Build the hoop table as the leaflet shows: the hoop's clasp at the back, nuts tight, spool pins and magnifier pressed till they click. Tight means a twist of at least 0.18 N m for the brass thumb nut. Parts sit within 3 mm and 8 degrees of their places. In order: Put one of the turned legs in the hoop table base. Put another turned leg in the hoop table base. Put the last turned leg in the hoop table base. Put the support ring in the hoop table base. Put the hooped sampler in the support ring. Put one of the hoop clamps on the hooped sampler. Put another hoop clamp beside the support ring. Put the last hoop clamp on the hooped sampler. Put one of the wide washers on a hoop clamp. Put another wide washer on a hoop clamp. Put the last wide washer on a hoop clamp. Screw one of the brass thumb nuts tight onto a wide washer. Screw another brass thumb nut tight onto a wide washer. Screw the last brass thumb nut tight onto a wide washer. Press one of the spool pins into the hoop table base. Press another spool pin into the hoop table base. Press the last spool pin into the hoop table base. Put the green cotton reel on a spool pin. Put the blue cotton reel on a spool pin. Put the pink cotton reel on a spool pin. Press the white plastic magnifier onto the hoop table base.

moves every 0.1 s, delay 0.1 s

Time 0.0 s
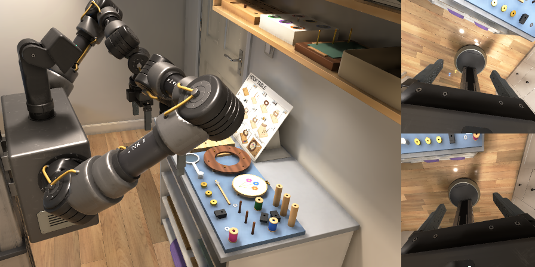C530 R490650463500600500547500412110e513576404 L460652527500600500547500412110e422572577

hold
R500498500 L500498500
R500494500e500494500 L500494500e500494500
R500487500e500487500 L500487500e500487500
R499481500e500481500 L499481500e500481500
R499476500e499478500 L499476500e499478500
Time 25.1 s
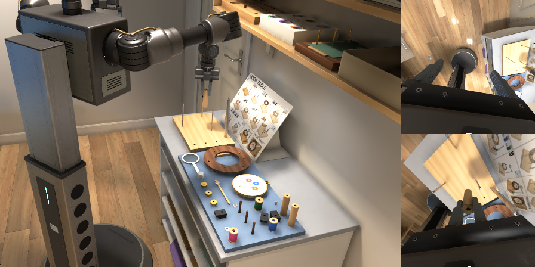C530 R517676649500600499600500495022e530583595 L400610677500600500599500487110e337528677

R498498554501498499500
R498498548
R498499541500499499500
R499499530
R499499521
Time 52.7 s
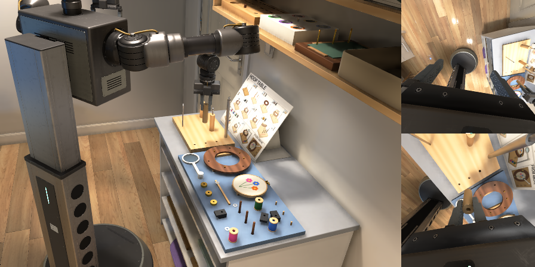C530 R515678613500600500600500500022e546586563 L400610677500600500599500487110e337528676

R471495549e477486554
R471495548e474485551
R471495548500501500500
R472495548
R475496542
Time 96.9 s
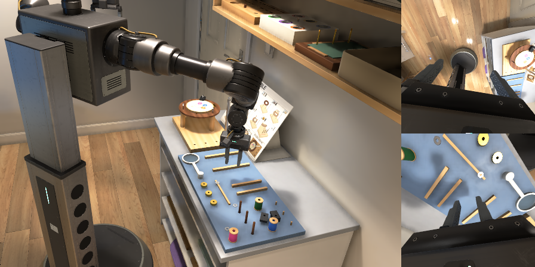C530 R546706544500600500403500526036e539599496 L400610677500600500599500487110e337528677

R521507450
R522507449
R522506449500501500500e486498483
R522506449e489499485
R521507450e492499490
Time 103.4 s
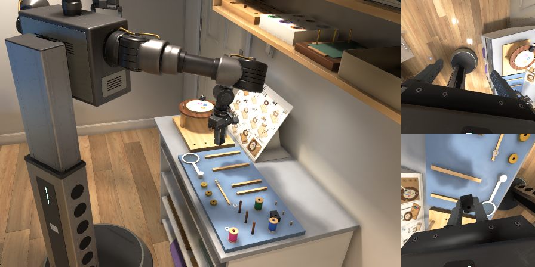C530 R531698576500600500435500424025e548603521 L400610677500600500599500487110e337529676

R478492550500481500500e504496561
R477493550500481500500e501488563
R478492551500481500500e497489561
R477493550500481500500e493492558
R476493550500481500500e489489558
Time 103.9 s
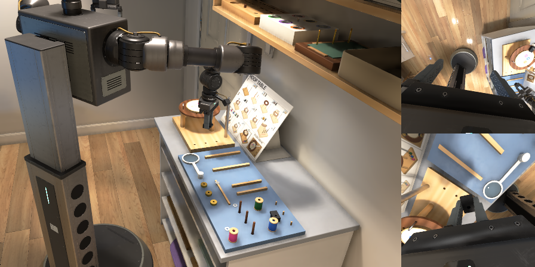C530 R519694603500600500465500406025e548601553 L400610677500600500599500487110e337528677

R476494550500481500500e485488557
R476494550501481500500e482491553
R475494549501481500500e479495552
R474495549500481500500e476497549
R474495549500481500500e473496548
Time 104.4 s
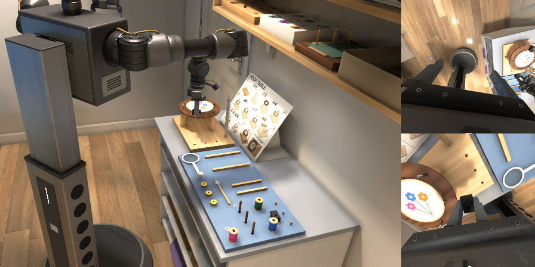C530 R506691629500600500499500400025e539596582 L400610677500600500599500487110e337528677

R475496547501481500500
R478496542501484500500
R481498534500487500500e475493532
R486497526500490500500e478488525
R490498518501492500500e485491516
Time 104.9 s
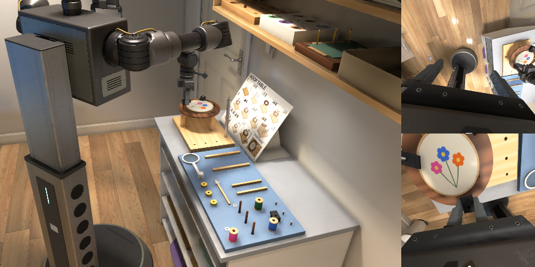C530 R493689650500600500528500404025e525594603 L400610677500600500599500487110e337528676

R495499509
hold
hold
R500500500
hold
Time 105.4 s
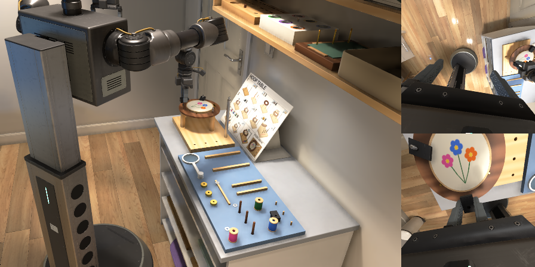C530 R492689654500600500533500406025e520592607 L400610677500600500599500487110e337528677

hold
hold
hold
hold
R501504500
R501508500
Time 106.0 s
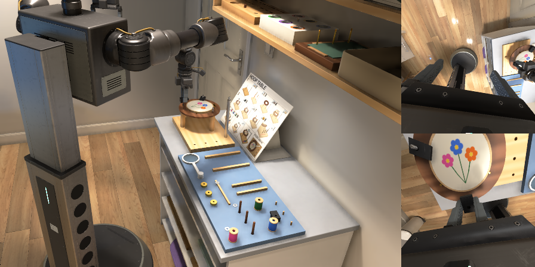C530 R492689654500600500533500406025e520592608 L400610677500600500599500487110e337528677

R500509500
R500508500
hold
hold
hold
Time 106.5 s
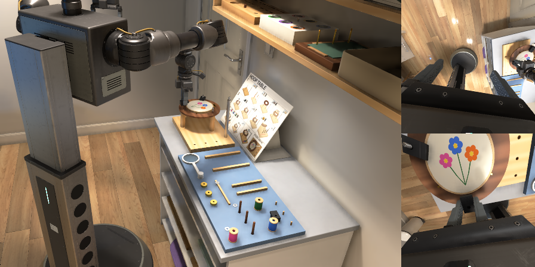C530 R492693654500600500533500406025e520595608 L400610677500600500599500487110e337528677

R499506500
R499511500
R499512499
R500510499
R500509500
R499508500
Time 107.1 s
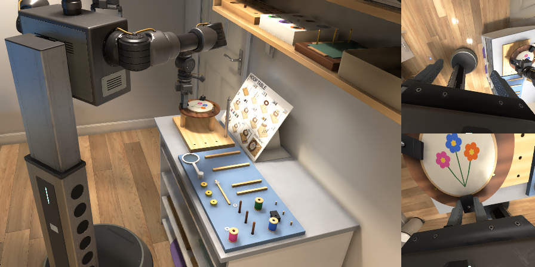C530 R492697654500600500533500406025e519597608 L400610677500600500599500487110e337528677

hold
hold
hold
R500501500500500500511
hold
hold
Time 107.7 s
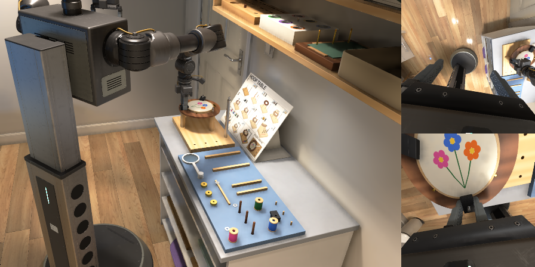C530 R492699654500600500533500406025e519599609 L400610677500600500599500487110e337528677

hold
R500500500
hold
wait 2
R501485497500501500500
R504473492500502500500
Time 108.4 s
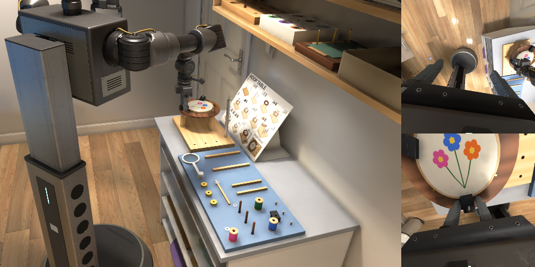C530 R491699654500600500533500406036e519599609 L400610677500600500599500487110e337528677

R513474478500506500500
R520486463499511500500
R525496454500514500500
R527501452500515501500
R527504451500514501500
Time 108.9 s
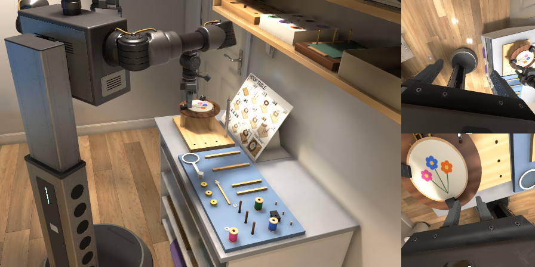C530 R499690640501600501519500402036e530593596 L399610677500600500599500487110e337528677

R526505452499514500500
R525505452499514500500
R525506452499515500500e519501452
R525507451500515500500e517501448
R525507451500514500500e513502449
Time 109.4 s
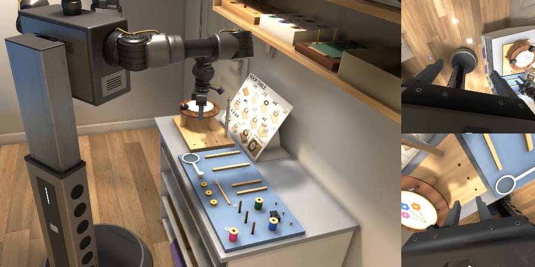C530 R514693615500600500492500400036e544594571 L400610677500600500599500487110e337528677

R526507451500514500500
R525507452500514500500
R525508452499514500500
R525509452499515500500
R525509452500515500500
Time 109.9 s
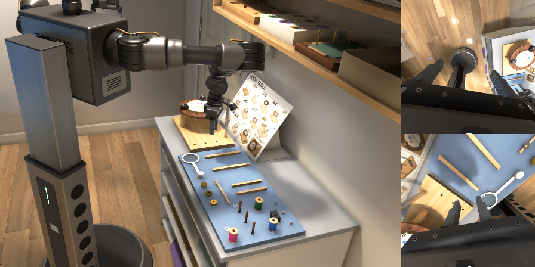C530 R527697590500600500467500406036e550596543 L400610677500600500599500487110e337528677

R525508452500514500500
R525508452500514500500
R525508451500514500500
R525508451500514499500
R525508453500514499500
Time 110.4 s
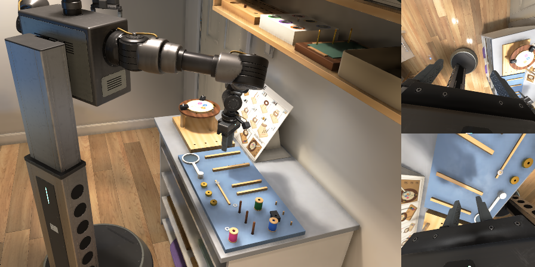C530 R541701565499600500444500417036e546598514 L400610677500600500599500487110e337528677

R525508453500515500500
R525508452500515500500
R525508451499514500500
R525508452500514500500
R525508453500514499500
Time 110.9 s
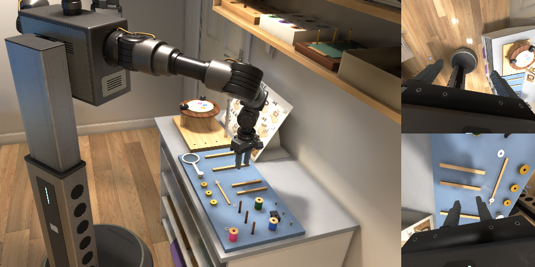C530 R555706540500600500424500435036e539599495 L400610677500600500599500487110e337528677

R525508452500514499500
R525508452500514500500
R525508452500515500500
R524508453499514500500
R524508454499514499500
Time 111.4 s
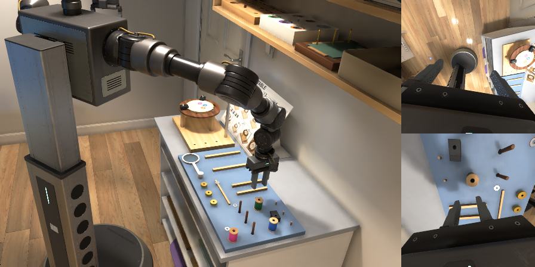C530 R569710515499600501410500457036e534598487 L400610677500600500599500487110e337528677

R521507460500512499500
R518505466500510499500
R514503475500507500500
R509503482500506500500
R504502490
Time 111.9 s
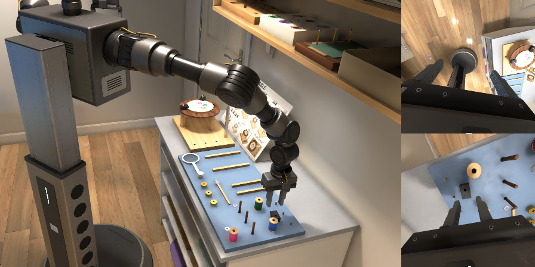C530 R580713496500600500403500476036e535599489 L400610677500600500599500487110e337528677

R501500497
hold
hold
R500500500
hold
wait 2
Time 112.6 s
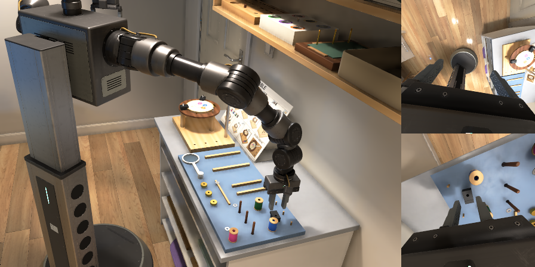C530 R581714493500600500402500479036e536599490 L400610677500600500599500487110e337528677

hold
R500509500
R501519499499501500500
R500523499
R500521500
R500517500e503514509
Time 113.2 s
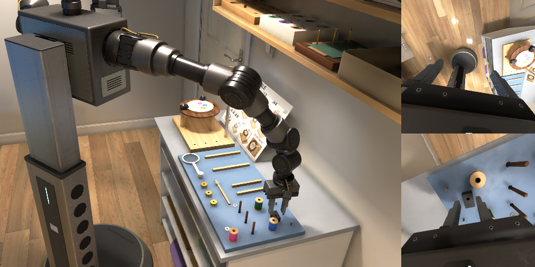C530 R581720493500600499402500480036e538603495 L400610677500600500599500487110e337528677

R500513499
R499507498
hold
hold
R500499501500500500464
hold
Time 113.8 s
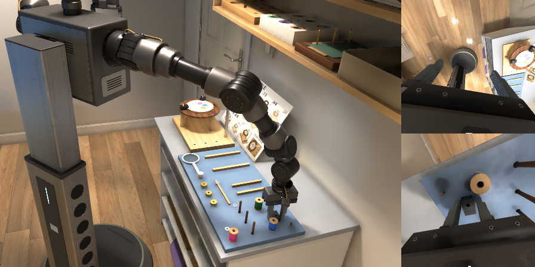C530 R581726493500600499402500480036e539607498 L400610677500600500599500487110e337528677

R499500500
hold
hold
R500500500
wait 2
R500485501
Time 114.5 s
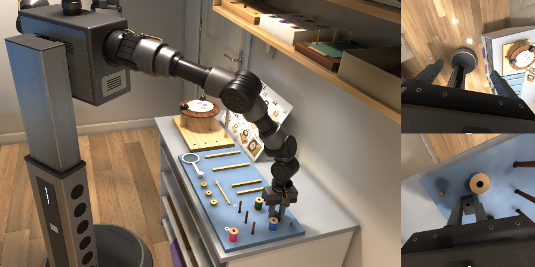C530 R581726493500600499402500480025e539607498 L400610677500600500599500487110e337528677

R499470503
R495462511500499500500
R490464523500497500500
R485472536500495500500
R481483545500494501500
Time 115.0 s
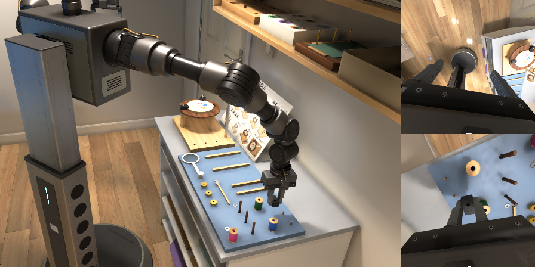C530 R579711499501600500403501477025e535598489 L400610677500600500599500487110e337528677

R480489550500494501500
R480491551500494500500
R479491551500494500500
R479490550500493501500
R479490550501493501500
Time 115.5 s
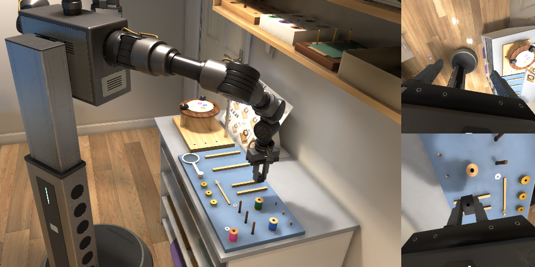C530 R567705525501600499406500466025e535596489 L400610677500600500599500487110e337528677

R479490551501494500500
R479491551500494500500
R480490550500494500500
R480490551500494501500
R481490551500494501500e516505537
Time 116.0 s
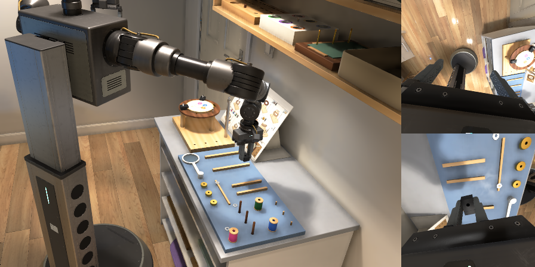C530 R556699551501600500410501456025e541600499 L400610677500600500599500487110e337528677

R481491551500494500500
R483490551500494500500
R482490552500493500500
R483490552500493500500
R484490553500494500500e508499551
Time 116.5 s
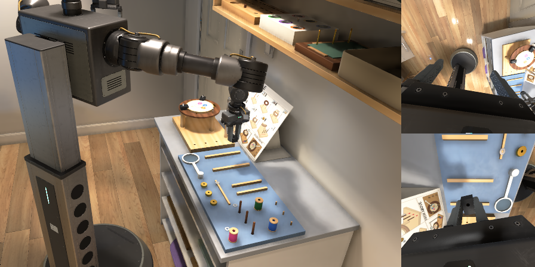C530 R546694578500600500416500445025e547602520 L400610677500600500599500487110e337528676

R485490552500494500500e506490554
R486490552500494500500e503486556
R487490553500494500500e500484557
R487490553500494500500e496483557
R487489552500493500500
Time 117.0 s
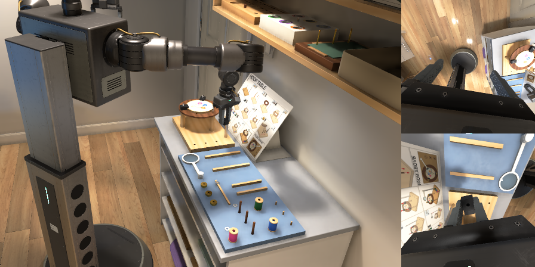C530 R538690606500600500423500437025e549598549 L400610677500600500599500487110e337529676

R487489553501493500500
R486492552500494500500e486488552
R487490553500494500500e483486551
R488491551501494500500e480492547
R489499543501495500500e481501539
